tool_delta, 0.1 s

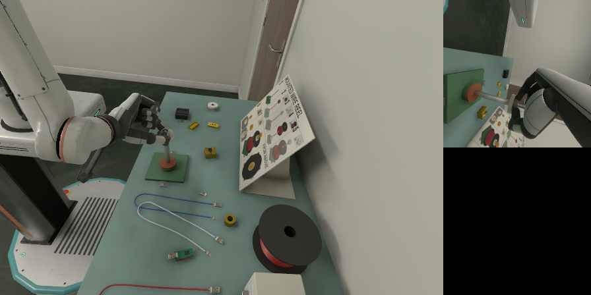R -124 412 518, 77 48 42, -46 -3 89, 10, tips 23 42 155, 25 85 157, 9 62 93, -14 60 83, -31 58 76. Base. Camera 574, 8 66 75, 99 -11 0

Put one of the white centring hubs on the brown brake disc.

R516499509500500500490t500503499i501497499m500500500r500500500l501500500 B500500500
